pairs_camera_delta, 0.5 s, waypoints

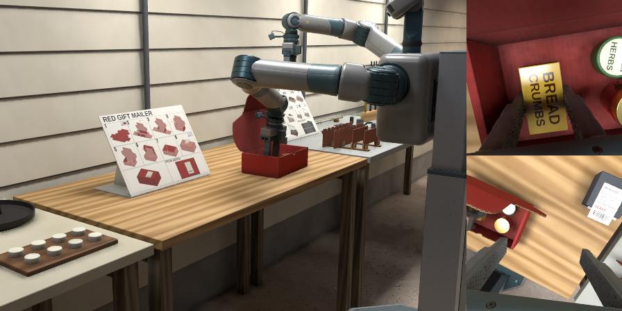R 241 -315 2439, -3 99 14, 30 -13 94, 113. L 146 46 2256, -9 96 26, 55 -17 81, 54. Base. Camera 534, 0 -98 -21

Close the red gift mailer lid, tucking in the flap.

R: position x=-92 y=-8 z=-32 rotation rx=+3.8 ry=-7.6 rz=-2.8 grip=+8 | L: position x=+0 y=-39 z=-8 rotation rx=+0.0 ry=-0.6 rz=-0.2 grip=+18 | base forward=+1 left=+0 turn_left=+0.0
